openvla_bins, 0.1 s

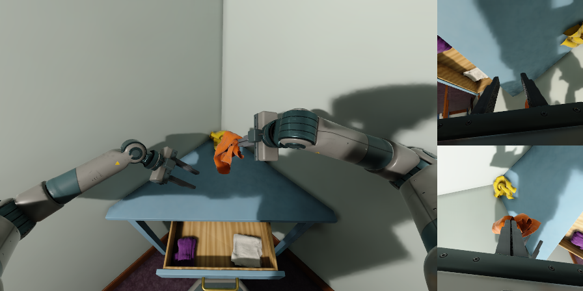R 80 -9 636, -33 10 94, -1 99 -11, 2. L -101 137 755, 68 46 56, 19 -86 48, 50. Base. Head 0 49. Camera 1597, 0 -66 -75

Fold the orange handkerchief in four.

128 128 128 128 128 128 0 128 128 128 128 128 128 100 128 128 128 128 128
